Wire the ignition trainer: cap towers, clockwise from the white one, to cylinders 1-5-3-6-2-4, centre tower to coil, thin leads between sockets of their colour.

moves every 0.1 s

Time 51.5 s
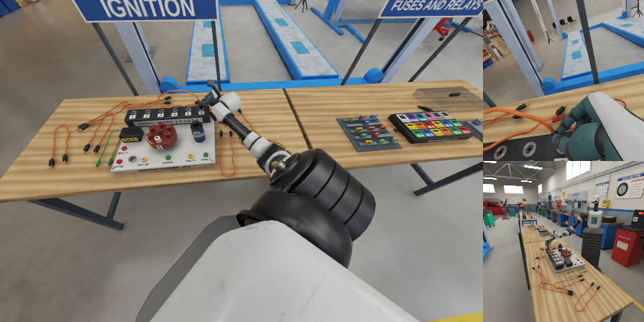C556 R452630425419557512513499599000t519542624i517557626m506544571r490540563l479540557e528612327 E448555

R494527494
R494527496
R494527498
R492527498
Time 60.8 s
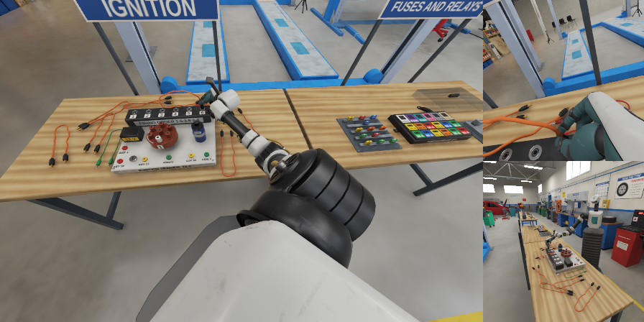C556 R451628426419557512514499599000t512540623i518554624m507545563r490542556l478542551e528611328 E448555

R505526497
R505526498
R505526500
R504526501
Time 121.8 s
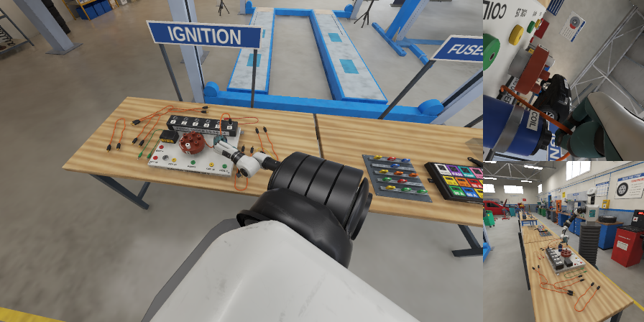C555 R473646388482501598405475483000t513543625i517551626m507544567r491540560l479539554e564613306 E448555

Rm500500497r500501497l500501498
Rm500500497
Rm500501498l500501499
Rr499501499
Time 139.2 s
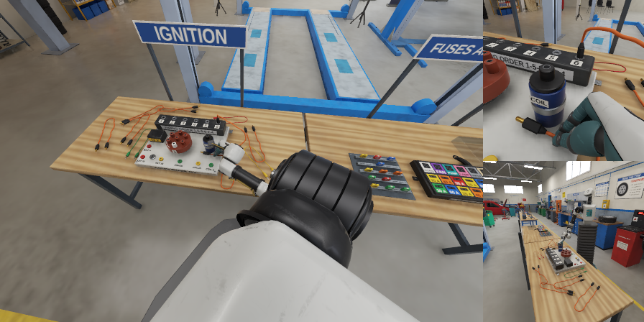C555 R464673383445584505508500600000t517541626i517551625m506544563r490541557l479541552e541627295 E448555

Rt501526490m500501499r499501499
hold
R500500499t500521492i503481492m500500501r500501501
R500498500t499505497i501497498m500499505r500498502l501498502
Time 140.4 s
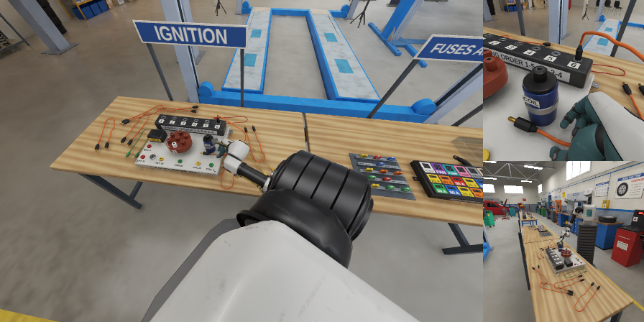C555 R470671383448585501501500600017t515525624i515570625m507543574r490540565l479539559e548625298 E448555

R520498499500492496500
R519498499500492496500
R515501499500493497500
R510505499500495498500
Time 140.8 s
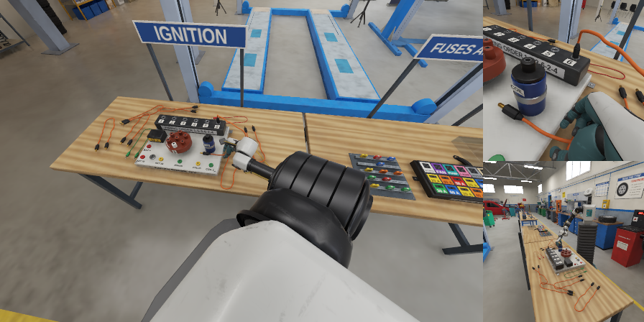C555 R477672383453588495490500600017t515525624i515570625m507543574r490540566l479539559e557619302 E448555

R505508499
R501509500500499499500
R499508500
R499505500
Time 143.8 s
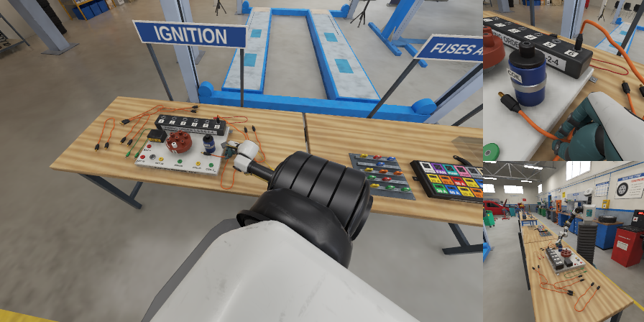C555 R478677382454588494489500599000t516535624i518547624m506543570r490540562l479539556e556620300 E448555

Rm500500497r500500497l500500498
Rm500500497l500500498
Rt502522492i504480490m500500497r500501497l500500498
Rm500500497l500501498
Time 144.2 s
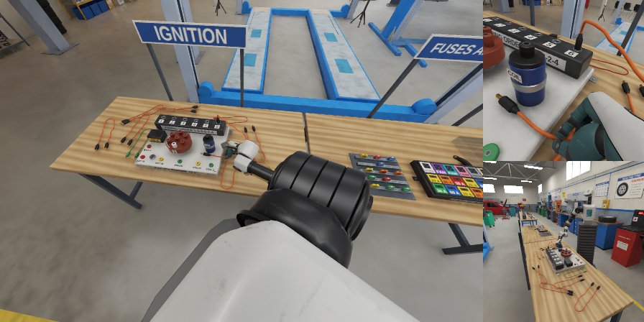C555 R478677382454588494489500599000t515536624i517548625m507543566r490540559l479540554e556620300 E448555

Rt502522492m500501498r500501498
Rm500501498l500501499
Rm500501499r499501499l500501499
Rm500501499
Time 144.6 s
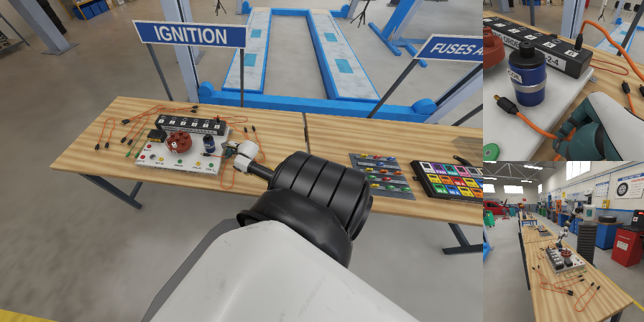C555 R478677382454588494489500599000t515537624i517548625m507544563r490541557l478541552e556620300 E448555

Rl500501499
R500498498r500501499
R502497496
R505493494
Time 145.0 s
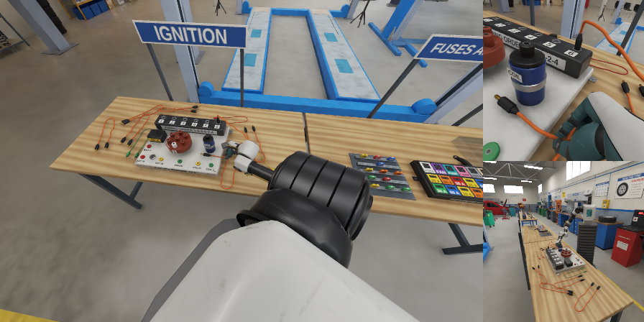C555 R478677382454588494489500599000t515537624i517548625m506545563r490542556l478542551e557620300 E448555

R508487492
R510483492500499500500
R511481492500496500500
R511481493500489500500
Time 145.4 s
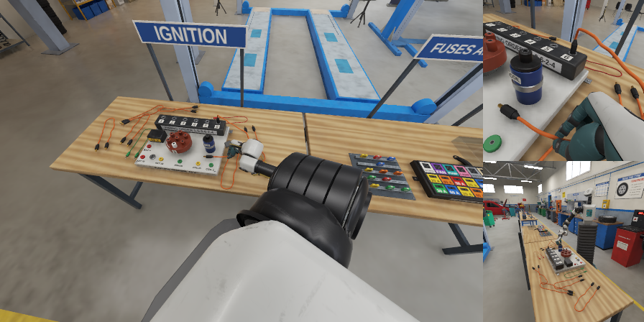C555 R482671379454588494487500599000t515537624i517548625m506545563r490543556l478542551e566614302 E448555

R510483493500482500500
R511486495500477500500
R514491496499476500500
R515494497499478500500
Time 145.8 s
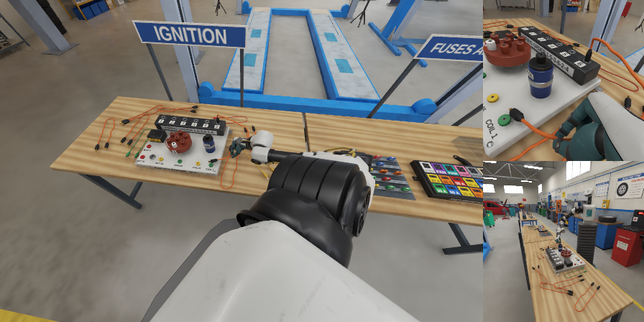C555 R488665376458588480457500590000t515537624i517548625m506545563r490543556l478542551e577595314 E448555

R513497498500482500500
R510498499500487500500
R508499498500489500500
R506499498500490500500
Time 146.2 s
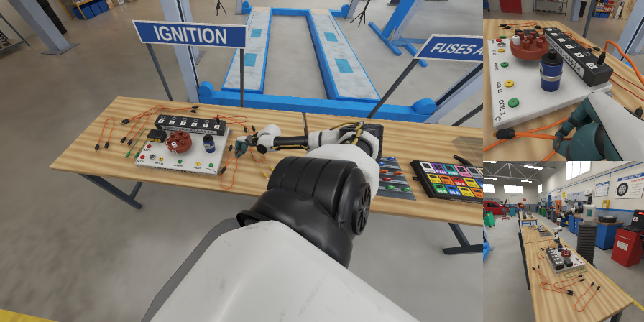C555 R493665375463588471438500579000t515537624i517548625m506545563r490543556l478542551e578581324 E448555

R505499498500491500500
R505498498499492500500
R506498498499491499500
R509499498500487499500
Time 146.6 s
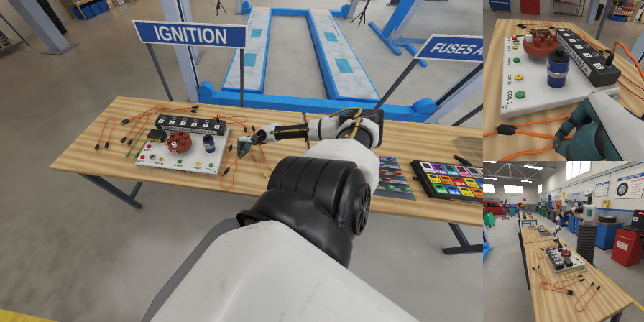C555 R497665375467588466429500570000t515537624i517548625m506545563r490543556l478542551e576575329 E448555

R512500497500482500500
R516499497500476500500
R519499496499472500500
R518503498500471500500
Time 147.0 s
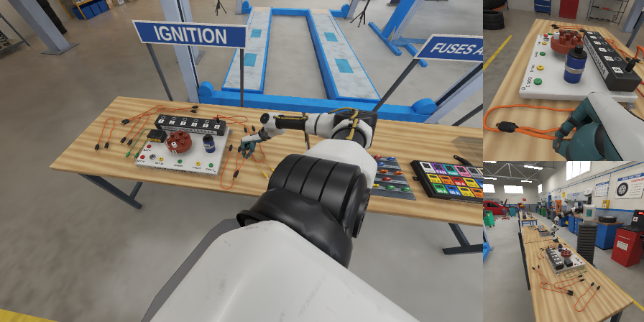C555 R504666374480588458410500543000t515537624i517548625m506545563r490543556l478542551e573579330 E448555

R512510500500473500500
R506515501499475500500
R501516501499477499500
R498516501500483499500
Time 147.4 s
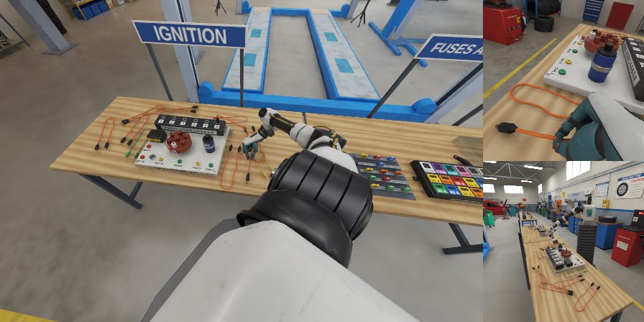C555 R508671375494588453401499512000t515537624i517548625m506545563r490543556l478542551e558597330 E448555

R499516501500491499500
R500515502500496499500
R501512502
R500508500
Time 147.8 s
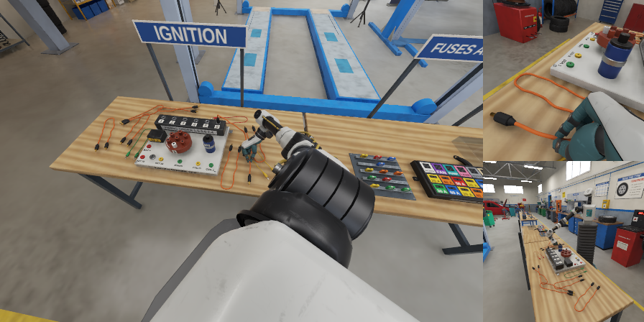C555 R509679376500588453400500499000t515537624i517548625m506545563r490543556l478542551e545602331 E448555

hold
hold
hold
hold
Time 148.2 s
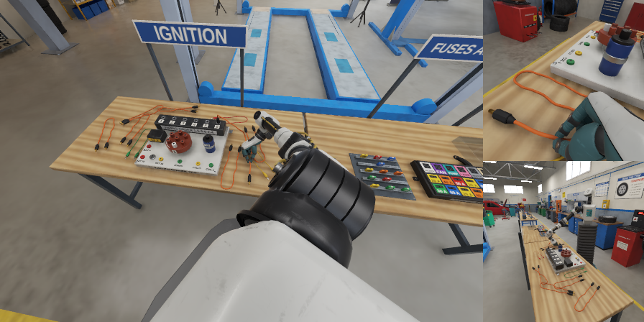C555 R509680376500588453400500499000t515537624i517548625m506545563r490543556l478542551e544603332 E448555

hold
R501497498
R501497497
hold
hold
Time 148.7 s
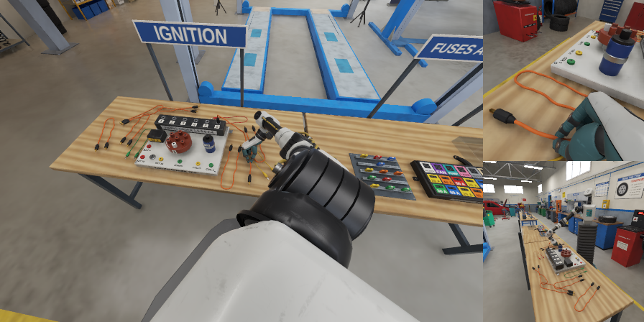C555 R509680376501588453400500499000t515537624i517548625m506545563r490543556l478542551e545602331 E448555

hold
R500495499t502518493i504483492m500500501l500500501
R501493500t501506497i501497498m500499505r500499502l500500503
Rt500493500i499514501m500501507r500498505l500499505
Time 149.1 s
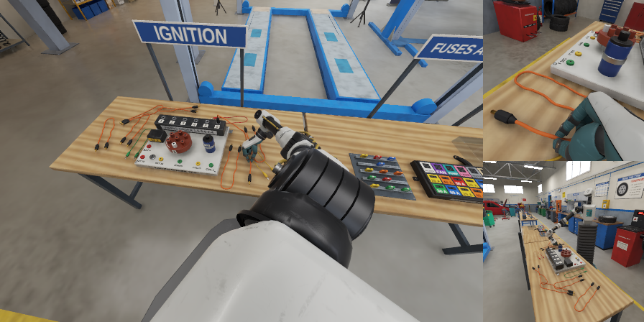C555 R509679376501588453400500499000t515537624i517550625m507544565r490542557l478542552e546602331 E448555

Rt500488500i498520500m500499509r500498509l501498504
R500498498t500487501i498520500m500499507l501499503
R500497498t500492500i499511500l500500502
R500495497t500497500i499503500r500500502l500500502
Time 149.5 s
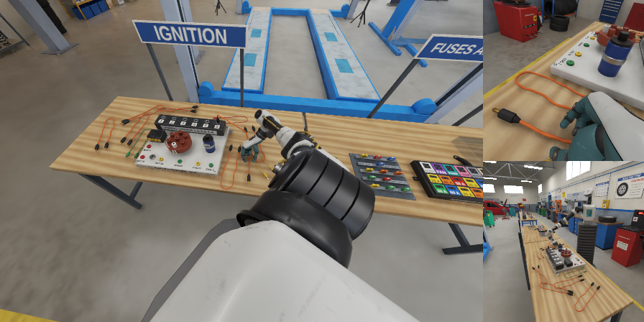C555 R510678376500588453400500499018t515524624i515570625m507544574r490540565l478540557e546602331 E448555

R500493495
R500489492t500501500i500499500
R500486489l500500501
R500484484
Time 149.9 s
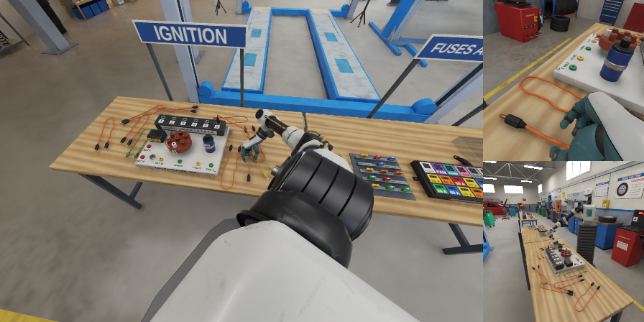C555 R510675374501588453400500499017t515525624i515569625m507543574r490540566l478540558e554600330 E448555

R500483481
R499484480l501499501
R499486481
R499491488
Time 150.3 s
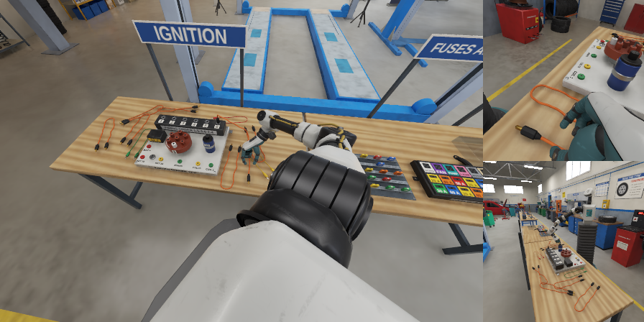C555 R509669366501588453400500499017t515525624i515569625m507543574r490540566l478539559e566591328 E448555

R499496495
hold
hold
hold
hold
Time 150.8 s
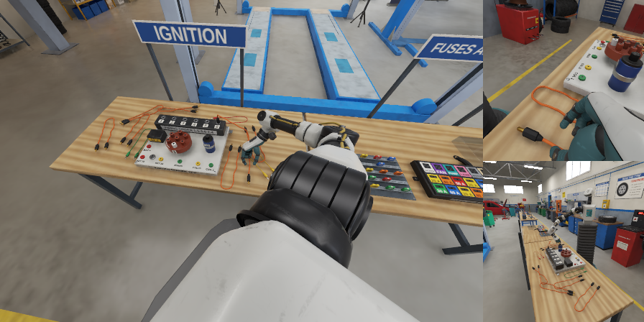C555 R509668365501588453400500499017t515525624i515569625m507543574r490540566l479539559e567590328 E448555

hold
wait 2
R498489494495502500500
R498482489490503500500
R499494488487504500500
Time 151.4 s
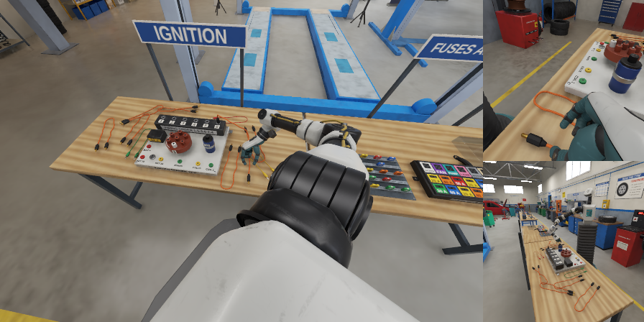C555 R509665363499585447400500501017t515525624i515569625m507543574r490540566l479539559e568588329 E448555

R499511488486504500500
R498518489490503500500
R498516491
R499509495
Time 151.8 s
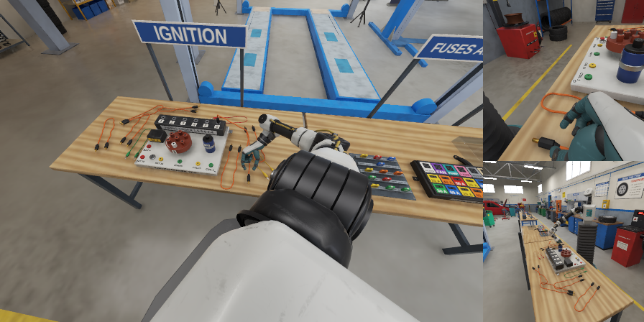C555 R509671358497576436400500506017t515525624i515569625m507543574r490540566l479539559e563597326 E448555

R500502498
hold
hold
R499505495
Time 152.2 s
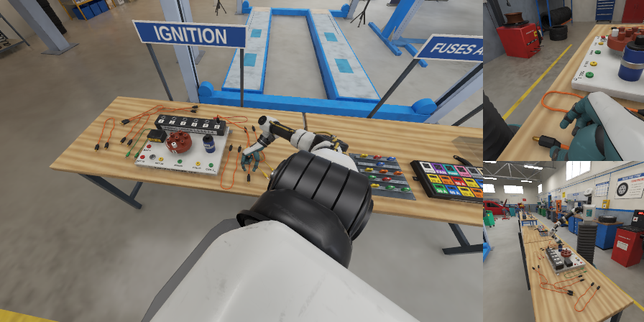C555 R509672358497577436400501506017t515525624i515569625m507543574r490540566l479539559e563597326 E448555

R499511491500499500500
R499514489
R499513490
R499511491
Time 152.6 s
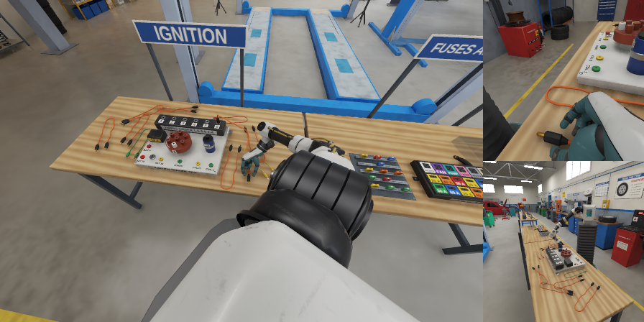C555 R509678354497577436400500505017t515525624i515569625m507543574r490540566l479539559e561601324 E448555

R499509492
R499506494
R499504496
hold
R499501498t500501500
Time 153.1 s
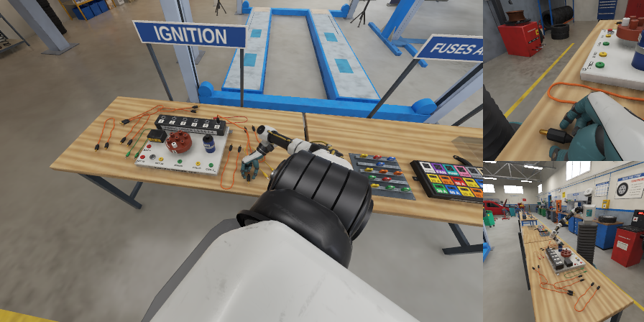C555 R509681352497577436400500505016t516525624i515569625m507543574r490540566l479539559e561603322 E448555

Rt500507499i501494499m500500499r500500499l500500499
Rt500513497i501488497m500500497r500500497l500500497
Rt500519495i502482495l501500497
R500499498t501522493i503480493m500500497r500500497
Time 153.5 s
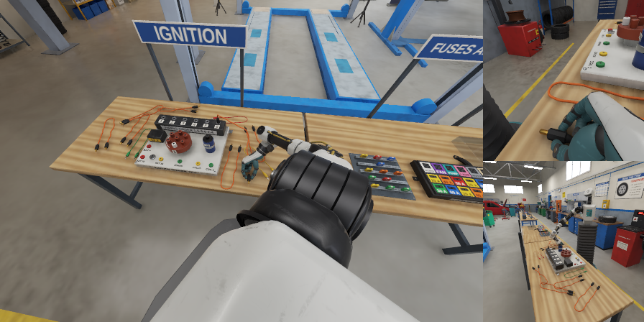C555 R509681352497577436400500505004t517534623i516561623m507543571r490540563l479539556e561604322 E448555

R499497498t501520493i503481493m500500497r500500497l501501498
Rm500500497l500501498
Rt500513496i501487496m500500497r500500497l500500498
Rt500505498i500494498m500500497r500500497l500500498
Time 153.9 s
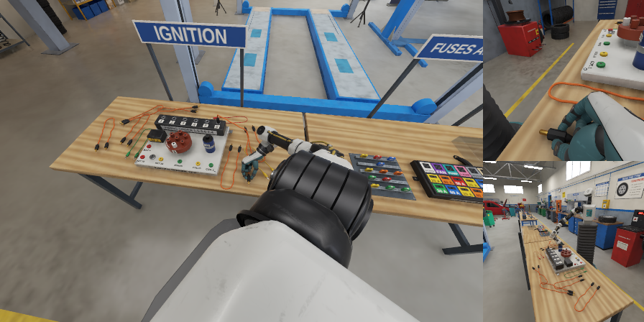C555 R509681352497577436400501505003t516534623i516561624m507544567r490540560l479540554e561603322 E448555

Rm500500497l500501498
Rt500506498m500500497r500501497l500501498
Rt501509498i501492498m500500497l500501498
hold
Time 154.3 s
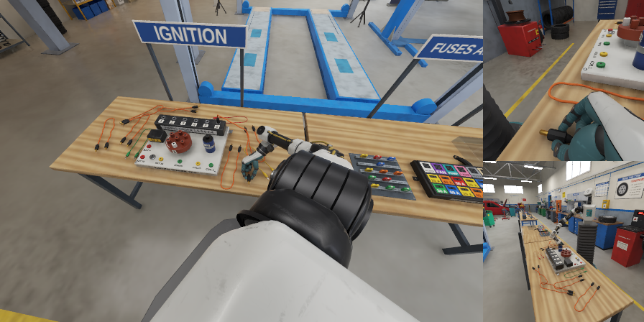C555 R509681352497577436400500505004t516533623i516561624m507544564r490541557l478541552e561603322 E448555

Rm500501499r500501499l500501499
hold
hold
Rt501510497i502489497r499502499
hold
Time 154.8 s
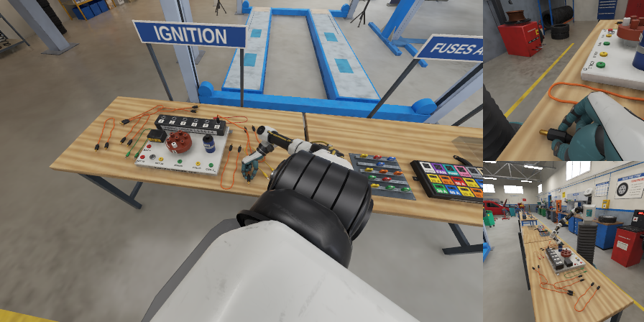C555 R509681352497577436400500505004t516534623i516561625m507545563r490542556l478542551e561603322 E448555

Ri502488496
Rt501511497i501488496
hold
hold
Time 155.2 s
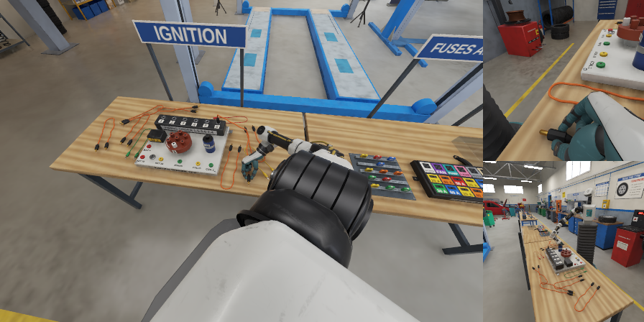C555 R509681352497577436400500505004t516534624i516561624m507545563r490543556l478542551e561603322 E448555

hold
R500498500
R500492499t501515495i502485495
R499484499
R499476500502500500500t502516495i503484495
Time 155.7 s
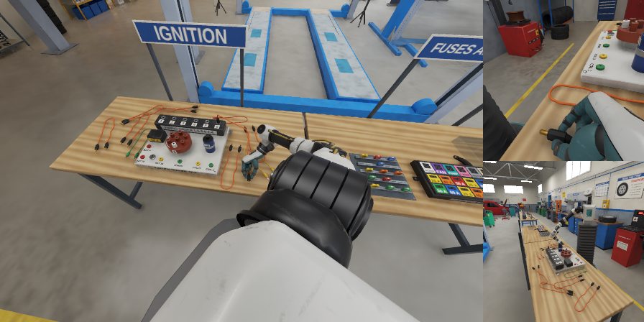C555 R509678352497577436400501505004t516534624i516561625m507545563r490543556l478542551e564601322 E448555

R495472502506500501500i503484494
R482470508511499501500t501518494i503482493
R467472515516498501500t501515495i502483494
R455474521520498501500
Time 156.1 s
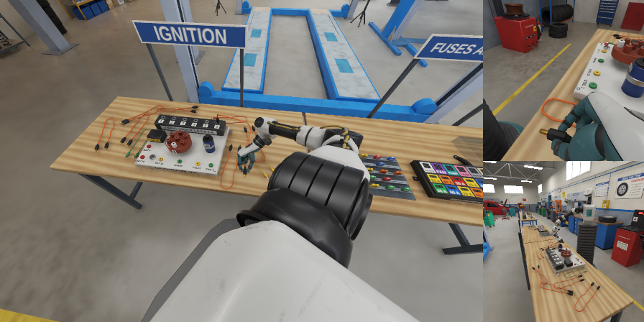C555 R501667356497586448400499503003t517534624i516560625m507545563r490543556l478542551e569590327 E448555

R450476524522498501500i503484494
R449476526523498501500t502520493i504480492
R450478525523498501500t502524490i505476489
R450478525523498501500t502527488i505473487
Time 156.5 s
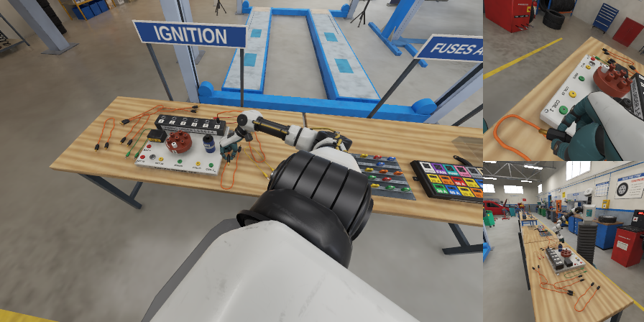C555 R481658368497598478400497499003t517535624i516560625m507545563r490543556l478542551e563597327 E448555

R450478525523499501500t503530485i506470484
R450479525523499501500t503534483i507467482
R450479524523498501500t503535482i507465480
R449479524523497500500
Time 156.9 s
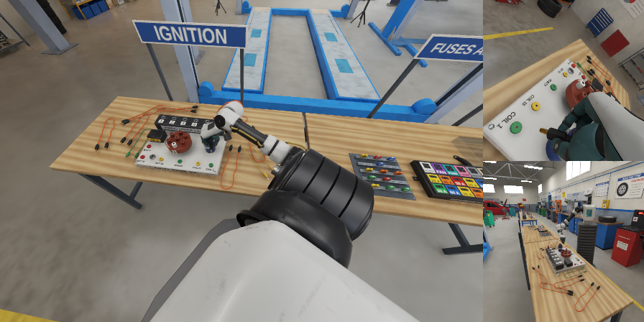C555 R460649380495599511400496496002t517535624i516560625m507545563r490543556l478542551e542612323 E448555

R450480525524498500500
R450481525524498500500
R451481524523497500500
R451481524523497501500
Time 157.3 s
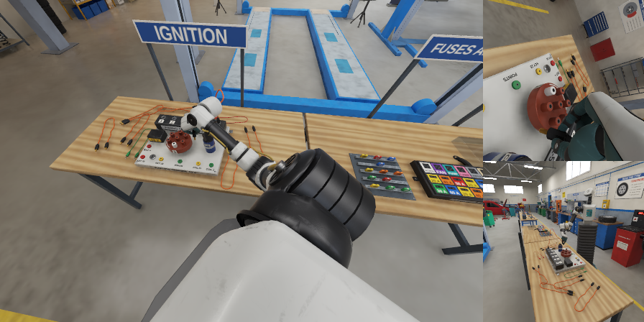C555 R441642391494592540400497492002t517535624i516560625m507545563r490543556l478542551e515618318 E448555

R451482524523498501500
R453486523523498500500
R458492520521498500500
R474507511516498500500
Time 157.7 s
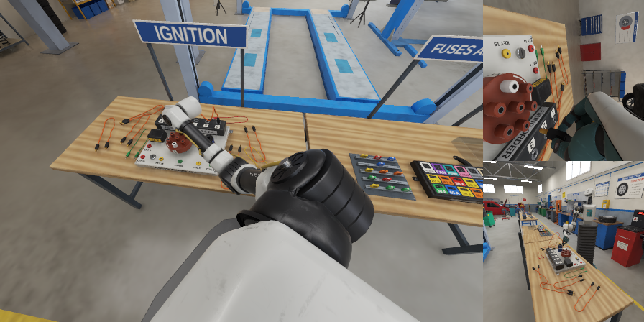C555 R421634403491574566401499489002t517535624i516560625m507545563r490543556l478542551e495614315 E448555

R489520503511498500500
R499525499506499500500
R501519498t501528487i505471485m500501499
R501509498t500520492i504478491m500501498r500501499l500500499
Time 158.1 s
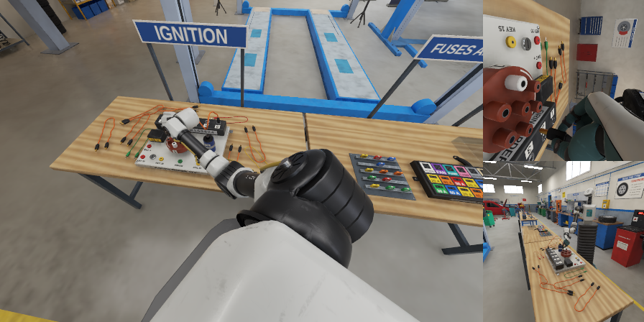C555 R416642406490565576401500487002t517535624i516560625m507545563r490543556l478542551e493616312 E448555

R500503498t499514495i502484494
hold
Rt502517494i493484494m500500501
hold
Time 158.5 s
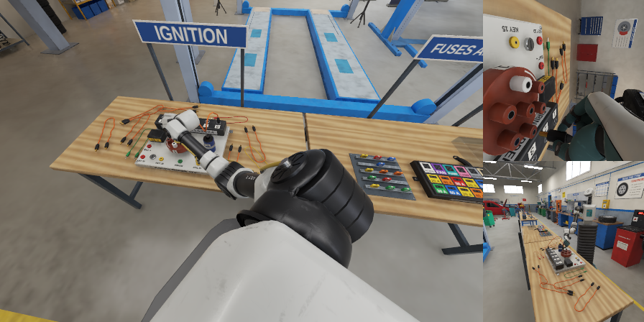C555 R416643405490565576401500487004t514534624i517560625m507546561r490544555l478542550e493616312 E448555

hold
R501497499
R502497499
hold
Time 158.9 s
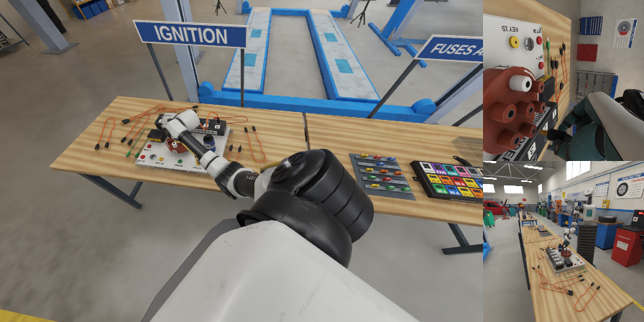C555 R416643405490565576401500487004t515535624i516561625m507545562r490544555l478542550e493616312 E448555

hold
R500498498
hold
R500499499
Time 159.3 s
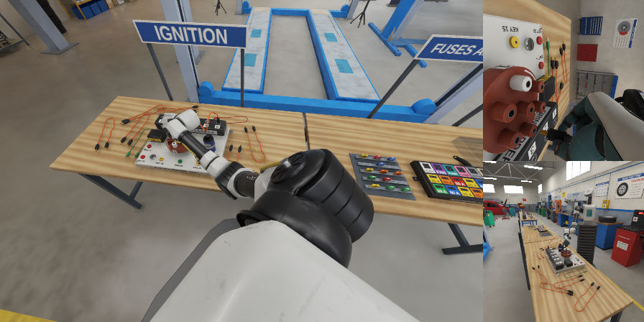C555 R416643405490565576401500487004t515535624i516561625m507545562r490544555l478542550e494616312 E448555

R500502500
R500504501
R500504500
R501503499
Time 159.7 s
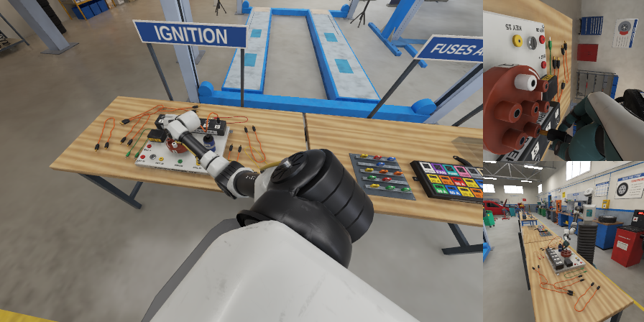C555 R416645406490565576401500487004t515535624i516561625m507545562r490544555l478542550e493616312 E448555

R500502498
R500502498
R500501499
R500501499
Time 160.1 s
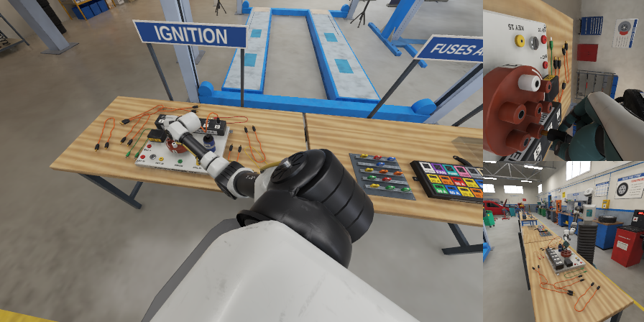C555 R416647406490565576401500487004t515535624i516561625m507545562r490544555l478542550e493616312 E448555

hold
Rt502519493i503481492r500499501l501500501
Rt503523491i504476490
Rt503527489i505473488
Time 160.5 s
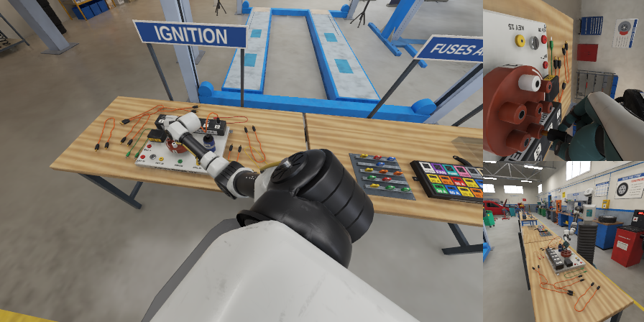C555 R416647406490565576401500487003t515535624i518560625m507546562r490543556l478542551e493616312 E448555

Rt504530487i505470486
Rt504533484i503467482
Rt505535482i505465480
R502500498t506537480i507464479
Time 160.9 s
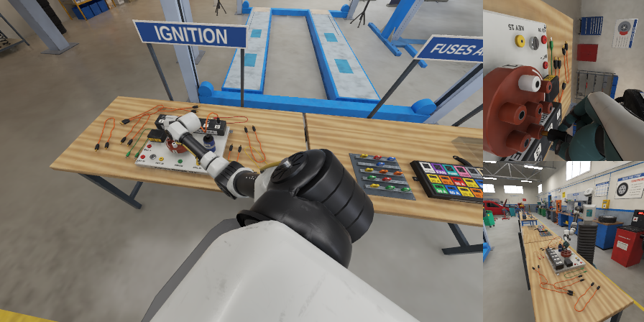C555 R416647406490565576401500487003t514535624i516560625m507546562r490543556l478542551e493616312 E448555

R504501497t506537481
R505503496t506536481
R504505497
R503507498500500499500
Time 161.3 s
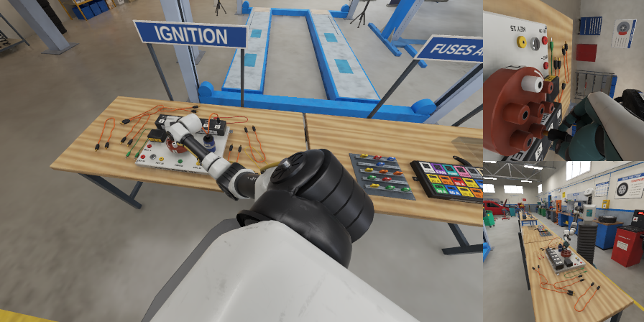C555 R417647406489564576401499487002t515536624i516560625m507546562r490543556l478542551e494617312 E448555

R503508499
R504510499
R504511499
R503509499
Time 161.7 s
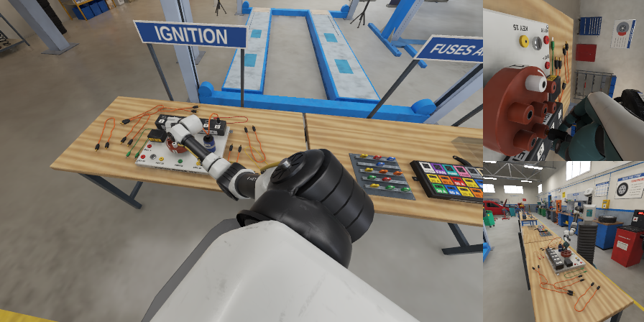C555 R417649406489564576401499487002t515536624i516560625m507546562r490543556l478542551e495617312 E448555

hold
hold
hold
R504509499
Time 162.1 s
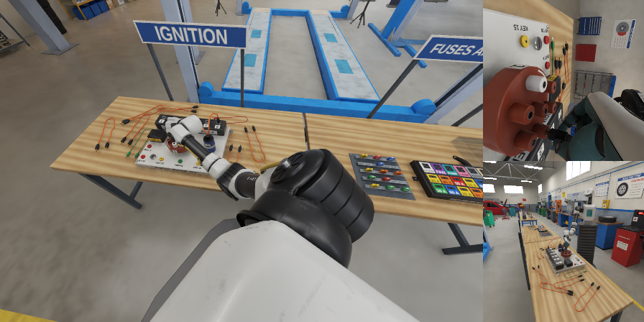C555 R417649406489563576401499487002t515536624i516560625m507546562r490543556l478542551e495617312 E448555

R504511499
R505513499
R506515498
R506518498
